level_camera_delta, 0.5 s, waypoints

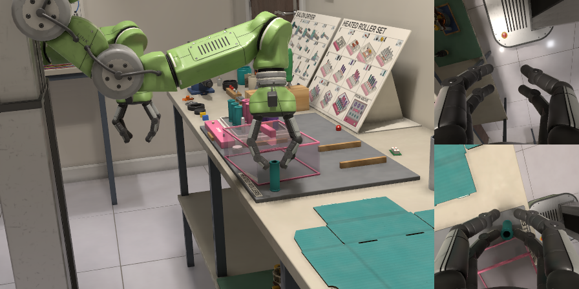R 91 387 1126, -1 97 -26, -100 0 5, 19, tips 18 -17 147, 18 18 147, -18 18 147, -18 -18 147. L -234 424 1509, 0 100 0, -100 0 6, 40, tips 18 28 147, 18 -28 147, -18 -28 147, -18 28 147. Base. Camera 1245, -2 29 96, 100 6 0

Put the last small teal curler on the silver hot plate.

R500502500500500500481t500515494i500480491m500480492r500521492 L500500500500500500501t500501500i500499500m500500500r500500500 B500500500
